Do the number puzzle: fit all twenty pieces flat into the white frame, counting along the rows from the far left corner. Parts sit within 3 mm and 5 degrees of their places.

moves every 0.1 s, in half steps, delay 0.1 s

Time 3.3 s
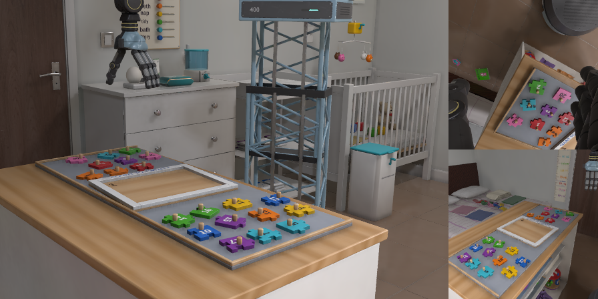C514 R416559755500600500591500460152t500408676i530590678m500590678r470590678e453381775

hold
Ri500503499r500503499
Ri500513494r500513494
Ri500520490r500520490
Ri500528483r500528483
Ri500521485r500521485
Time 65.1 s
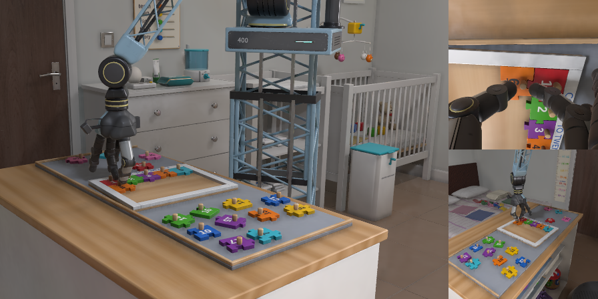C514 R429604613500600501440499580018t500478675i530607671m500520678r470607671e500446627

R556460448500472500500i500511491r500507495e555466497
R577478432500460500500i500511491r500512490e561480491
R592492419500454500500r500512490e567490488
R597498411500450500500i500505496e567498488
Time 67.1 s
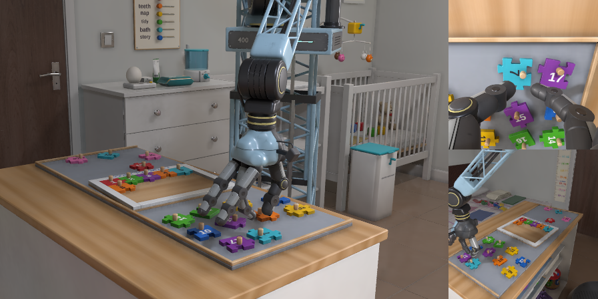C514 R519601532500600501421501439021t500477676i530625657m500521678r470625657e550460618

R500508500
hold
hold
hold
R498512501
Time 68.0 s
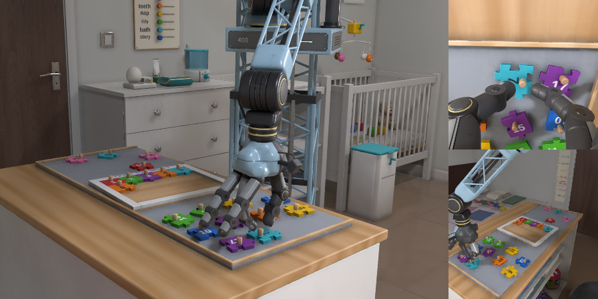C514 R519607532500600500421500438021t500477676i530625657m500521678r470625657e549465617

R500512500
R498506501t500504500m500496500
Rt500504500m500496500
Rt500504500m500496500
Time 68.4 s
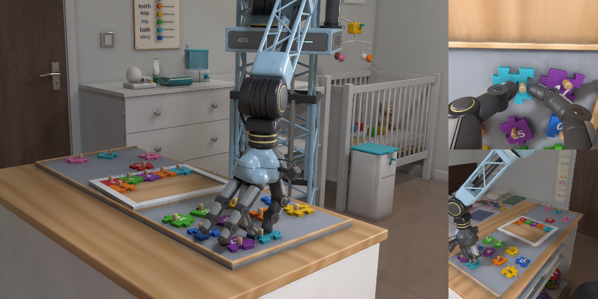C514 R519610532500600500421500438014t500480675i530625657m500518678r470625657e549468617

Rt500504500m500496500
Rt500504500m500501500
Rt500501500m500498499
R500498500t500503499i500498502m500493498r500497503
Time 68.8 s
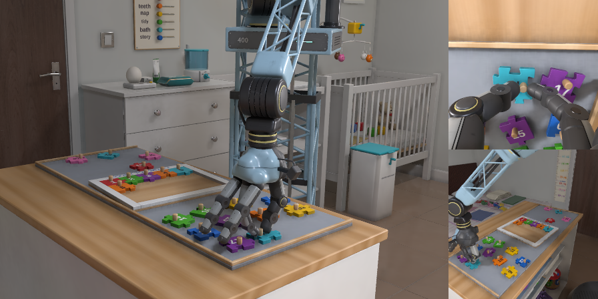C514 R519610532500600500421500438009t500483676i530625657m500516678r470625657e549468617

R498484501t500505498i500494505m500488496r500493506
R495466503500502500500t500506497i500493506m500488495r500493506
R485446515500508500500t500508497i500492506m500488495r500492506
R472438532500516500500i500492506r500492506
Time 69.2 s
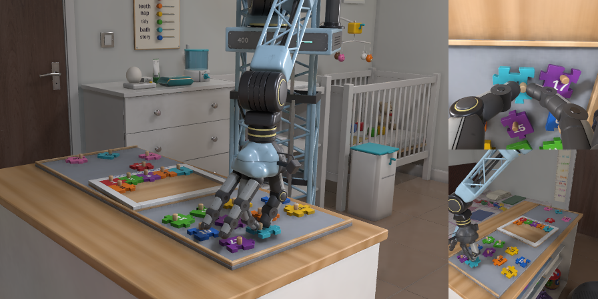C514 R518605532500600500420500439006t500484676i530619662m500513678r470619662e550465617

R452450557500528500500i500492506m500489496r500492506
R435472576502538499500i500492505r500492505
R420490591502546499500i500492505r500492505
R414498596503550501500i500492505r500492505e475456512
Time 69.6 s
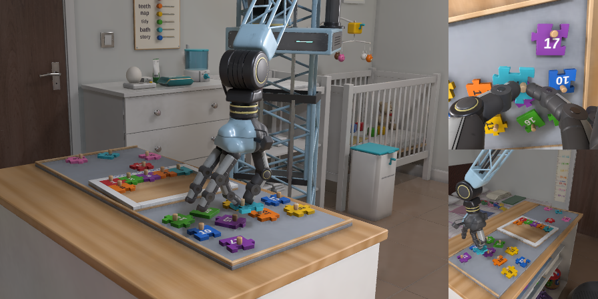C514 R507597545500600500409500459006t500484675i530609669m500514678r470609669e548450620

R413498602503550501500i500492505r500492505e475462512
R414498601500550500500r500493504e467464511
R412500600500550500500
R412500600503552501500
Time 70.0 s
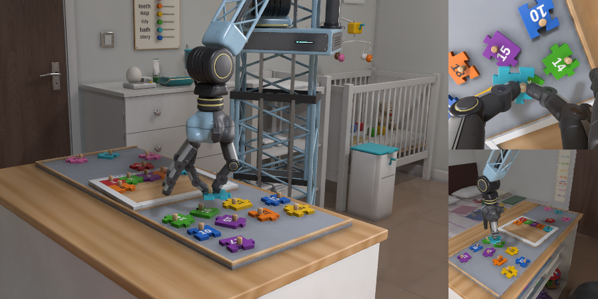C514 R489596566500600499400500495006t500484675i530600674m500514678r470600674e541441623

R413502602503552501500
R413500602500550500500r500498501
R412500600500550500500
R412498600502550499500e446488510
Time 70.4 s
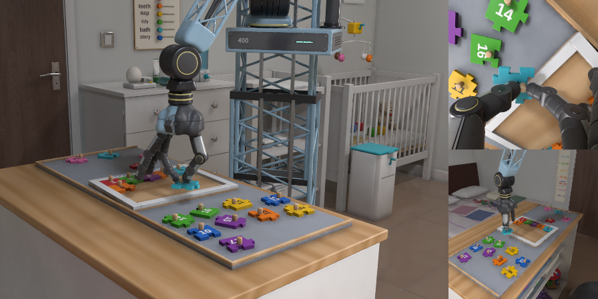C514 R470597587500600500405500532006t500484675i530600675m500514678r470598675e530435625

R412500600503550501500
R413502599503550501500
R416506595501548502500
R424512589500544500500
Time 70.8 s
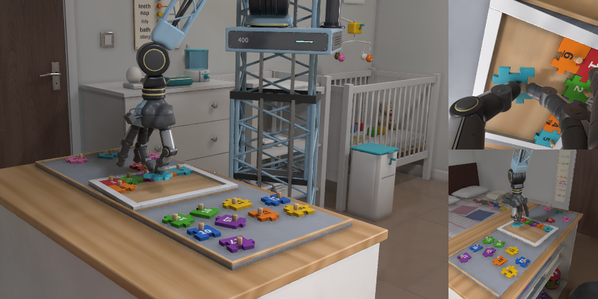C514 R452597608500600500423500564006t500484675i530600675m500514678r470597676e517432628

R442522569500534500500
R460528548501524502500e462526501
R479528523501512502500e481526495
R491520509e490522494
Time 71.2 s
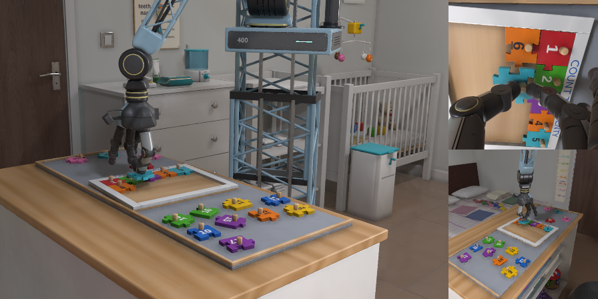C514 R440602621500600500440500580006t500484675i530600675m500514678r470597676e505435630

R498510501500500500500e496510497
hold
R502500499
hold
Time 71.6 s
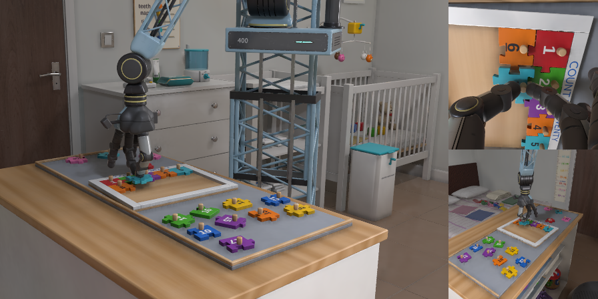C514 R440604622500600500440500580006t500484675i530600675m500514678r470597676e503437629

hold
R502506499500504500500
R503512498500506500500
R503514496
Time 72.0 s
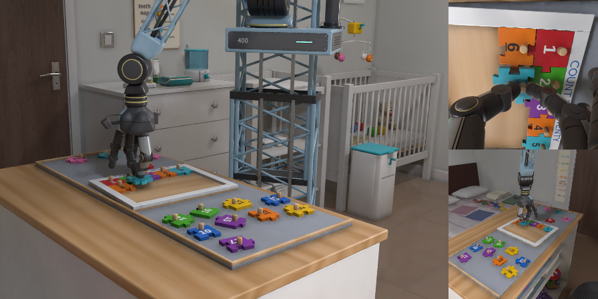C514 R440605622500600500442500581006t500484675i530600675m500514678r470597676e503438629

R501512497500502500500
R500510500
R499508503
R499506503
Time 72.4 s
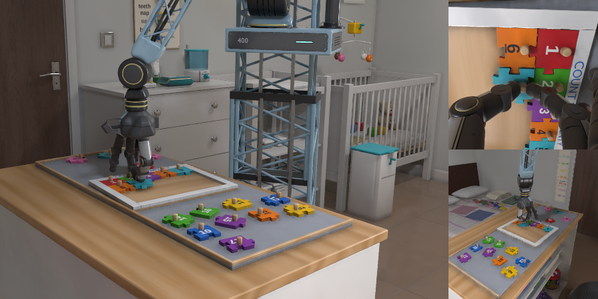C514 R440607621500600500443500582006t500484675i530600675m500514678r470597676e503440628

R500504500
R500502500
hold
hold
R500502500t500504499m500494498
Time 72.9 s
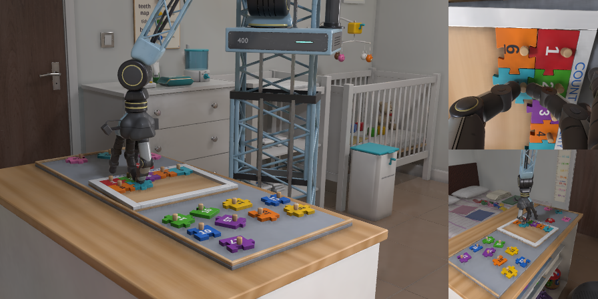C514 R440608621500600500443500582006t500484675i530600675m500514678r470597676e502441628

Rt500501500m500499500
Rt500499500m500501500
R501500502
R501498502t500499500m500501500
R500496500t500498500
R500486500t500495500i500502499m500505500r500502499
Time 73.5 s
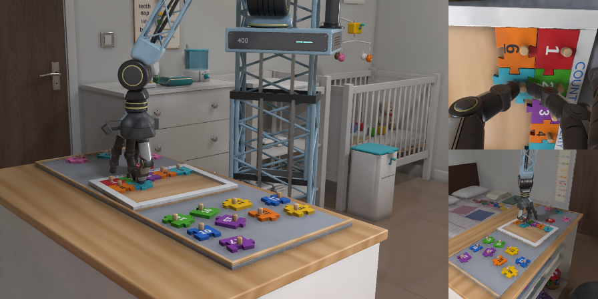C514 R440608622500600500443500582010t500482676i530600675m500516678r470597676e502440628

R497474504500498500500t500494500i500513492m500506500r500514492
R488458516500490500500i500518488r500517490
R472448532500482500500i500517488r500516490
R452458557500468500500i500512491r500512491
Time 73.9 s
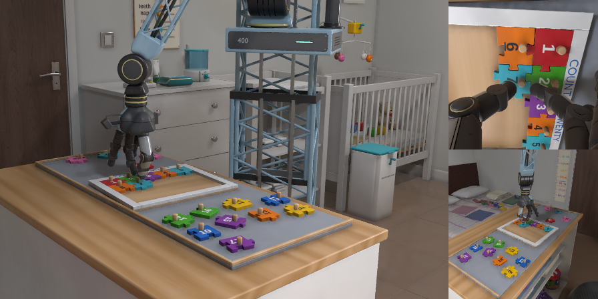C514 R440603623500600500441500580020t500477676i530610669m500521678r470609670e502436630

R436476577500456500500i500508493r500509493
R424492593500448500500i500505495e406480553
R419498600502444499500r500505496e398486559
R418500603502442499500i500503497r500505496e394488569
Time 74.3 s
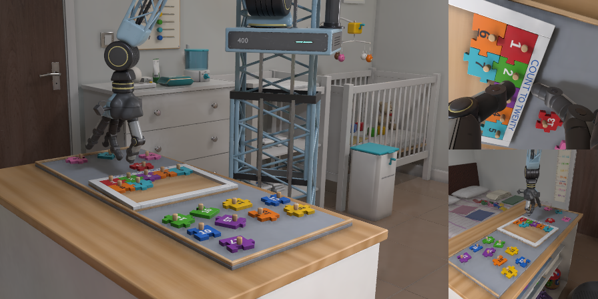C514 R427597638499600500420499560022t500476676i530620661m500522678r470620661e488429639

R415498602500442500500i500503497e396488576
R416498604500442500500i500503497e401492581
R418500603500440500500i500506495r500502498e407496584
R418500603500440500500
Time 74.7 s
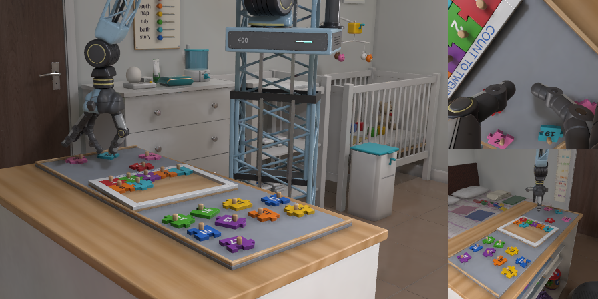C514 R410597659500600501402500521022t500476676i530618663m500522678r470623659e466426655

R417500601500442500500i500508493
R421502597500446500500i500503497r500503497
R429510590500450500500
R445518570500462500500
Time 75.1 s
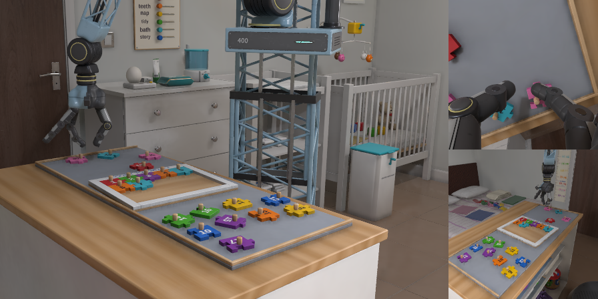C514 R392597680500600500402500478022t500476676i530625657m500522678r470622659e449426673

R460524548500474500500
R480522522500486500500
R493518508501494502500
hold
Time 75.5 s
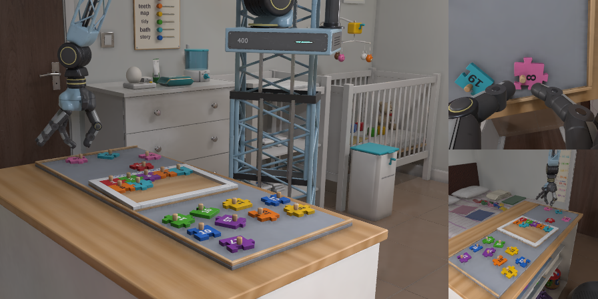C514 R383602691501600500409501458022t500476676i530625657m500522678r470622659e439431684

hold
hold
R500500500
R500502500
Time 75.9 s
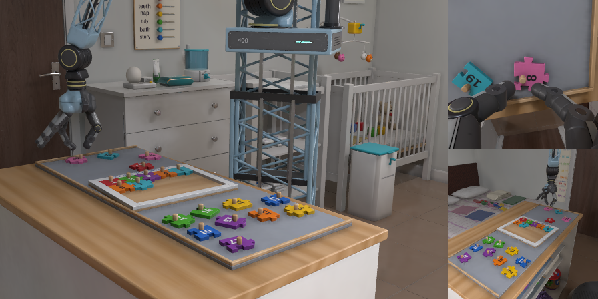C514 R383603691500600501410501457022t500476676i530625657m500522678r470622659e439432684

R500512500
R500522500
R500528500
R500528500t500502500m500497500r500502498
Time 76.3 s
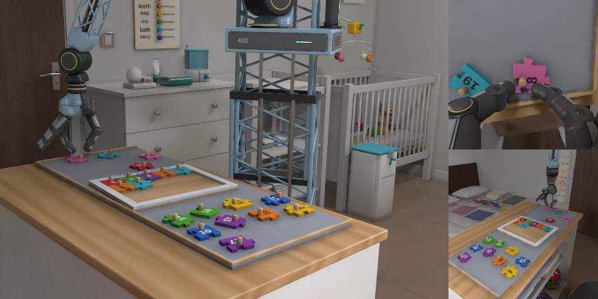C514 R383606691500600501410501457022t500476676i530625657m500522678r470622659e438434684

R501520502t500505500m500494500
R500512500t500505500
Rt500505500m500494500r500503497
Rt500505500m500494500
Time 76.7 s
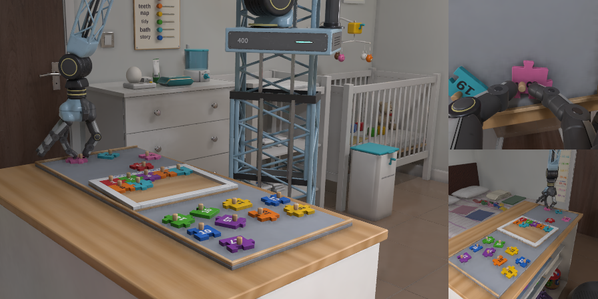C514 R383610691500600501410500457013t500480676i530625657m500517678r470621660e436437684

Rt500500499m500494500
Rt500499500m500494500
Rt500503499m500497499
Rt500507498i500497503m500494497r500502498
R504500500t500510497i500493506m500490495r500498502
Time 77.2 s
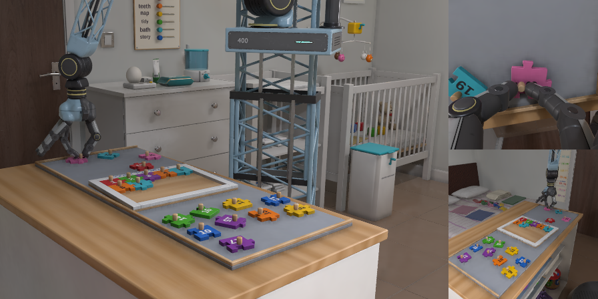C514 R383610691500600501410500457008t500481676i530625657m500512679r470621661e436437684

R503484501t500510497i500493506m500489495r500494505e508488493
R503466498500498500500i500492506m500488495r500493506e516474491
R515446485500488500500t500508497i500492506r500492506
R532440471500476500500i500492506r500494504
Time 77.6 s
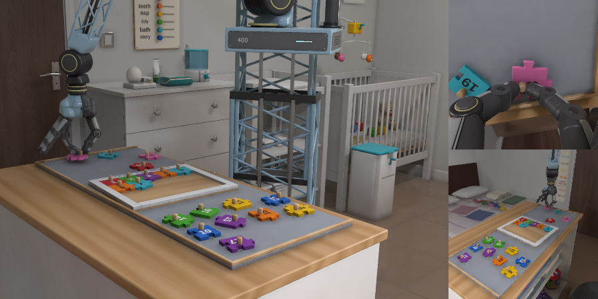C514 R384605691500600501410500456006t500483676i530616664m500512678r470614666e438434683

R556452448500460500500i500492505r500495503
R577474432500446500500i500492505r500496503
R589490418502434499500i500492505r500494503
R597496411502428499500i500492505
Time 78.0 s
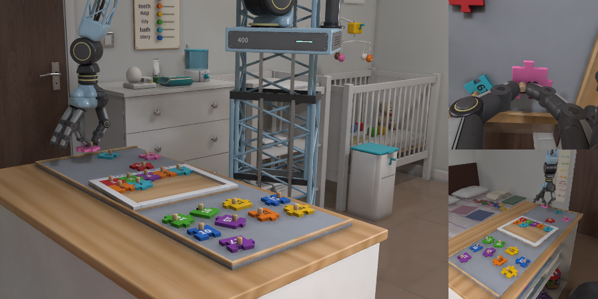C514 R397597679500600500429500430006t500483676i530606671m500512678r470608670e445423681

R600500408501426497500r500499500
R601500409499428498500
R601500409499428498500
R601500409500428500500
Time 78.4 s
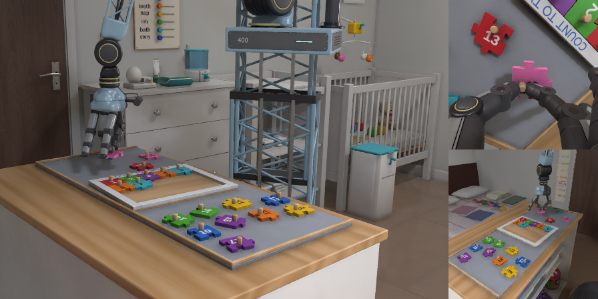C514 R418597660500600500475500403006t500483676i530600675m500512678r470600675e454419674

R601500407500426500500e561494441
R601500409499428498500
R594504413499432498500
R585512423500436500500
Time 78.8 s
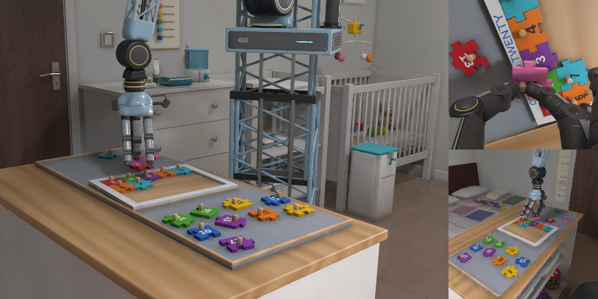C514 R439597641500600500528500404006t500483676i530599675m500512678r470600675e466417663

R569524439500450500500
R548530455500466500500
R524526477499482498500
R508520493
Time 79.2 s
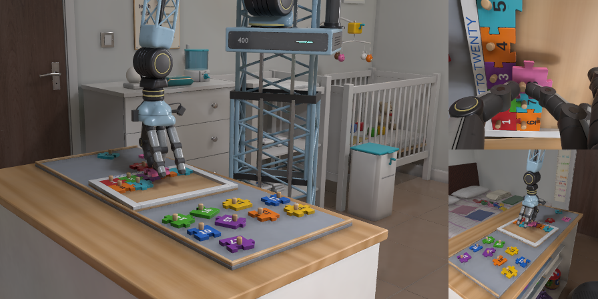C514 R452602629500600501558501419006t500483676i530599675m500512678r470601675e474420653

R500512500
hold
hold
hold
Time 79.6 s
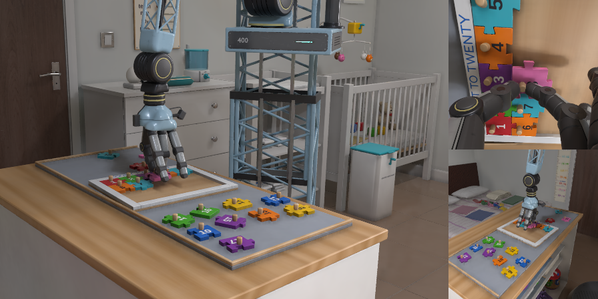C514 R452604629501600501559500419006t500483676i530599675m500512678r470601675e473423652

R498506501500498500500
R497512499
R497514499
R499510498
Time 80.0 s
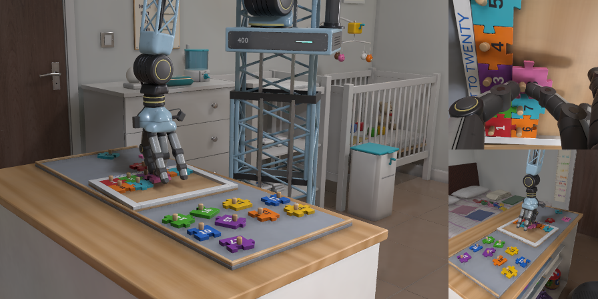C514 R452605629501600501560500420006t500483676i530599675m500512678r470601675e472424652

R500508500
R500508500
R499508503
hold
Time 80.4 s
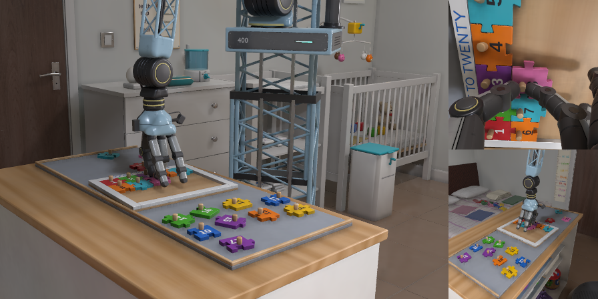C514 R452607629501600501560500420006t500483676i530599675m500512678r470601675e471426651

hold
R500500500
hold
hold
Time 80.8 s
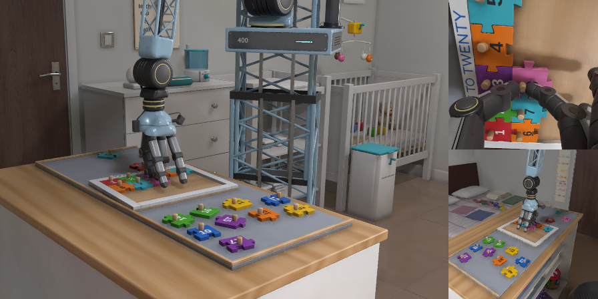C514 R452608629501600501560500420006t500483676i530599675m500512678r470601675e471426651

Rt500505498m500490496r500506497
Rt500502500m500497499r500502499
Rt500499500m500501500r500499500
hold
